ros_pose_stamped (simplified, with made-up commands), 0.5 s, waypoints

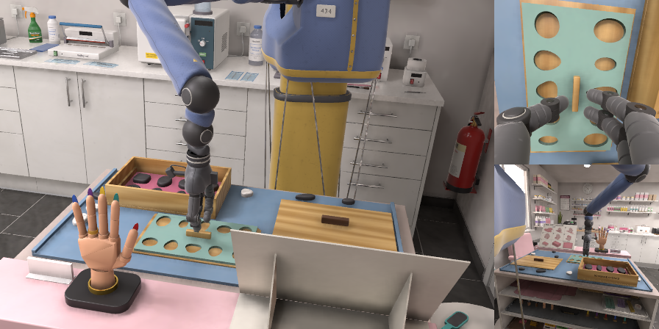R 756 -494 917, -7 2 -100, -96 27 7, 25, tips 0 -24 176, 15 25 177, -15 23 178. Base. Camera 1942 -504 1629, -90 10 -42, 9 99 5
pose: {position: {x: 0.7556, y: -0.4938, z: 0.9166}, orientation: {x: 0.605, y: -0.796, z: -0.028, w: 0.020}}
gripper: {position: 0.0250}
thumb: {thumb_x: 0.0000, thumb_y: -0.0238, thumb_z: 0.1759}
index: {index_x: 0.0152, index_y: 0.0247, index_z: 0.1773}
middle: {middle_x: -0.0152, middle_y: 0.0225, middle_z: 0.1776}
base: {forward: 0.0000, left: 0.0000, turn_left: 0.000}

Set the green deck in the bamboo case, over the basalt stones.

pose: {position: {x: 0.7555, y: -0.4938, z: 0.8844}, orientation: {x: 0.605, y: -0.796, z: -0.028, w: 0.020}}
gripper: {position: 0.0239}
thumb: {thumb_x: 0.0000, thumb_y: -0.0243, thumb_z: 0.1768}
index: {index_x: 0.0152, index_y: 0.0231, index_z: 0.1772}
middle: {middle_x: -0.0152, middle_y: 0.0208, middle_z: 0.1774}
base: {forward: 0.0004, left: 0.0002, turn_left: 0.000}
